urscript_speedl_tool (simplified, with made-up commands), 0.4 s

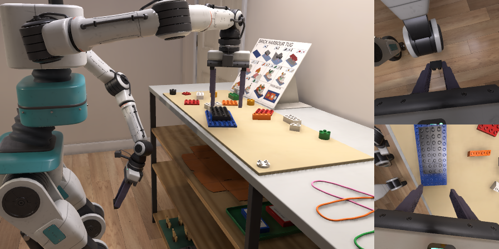R 132 253 1075, 0 100 0, 98 0 -19, 77. L -281 731 1267, -43 90 -9, -21 0 98, 31. Base. Camera 1204, 0 29 96, 100 -1 0

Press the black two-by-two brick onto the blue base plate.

right: speedl(in_tool([0.000, 0.000, 0.000, 0.00, 0.00, 0.00]), a=5)
right: rq_move(101)
left: speedl(in_tool([0.057, 0.001, -0.258, 0.00, -0.37, 0.00]), a=5)
left: rq_move(216)
set_base([0.000, 0.000, 0.000])
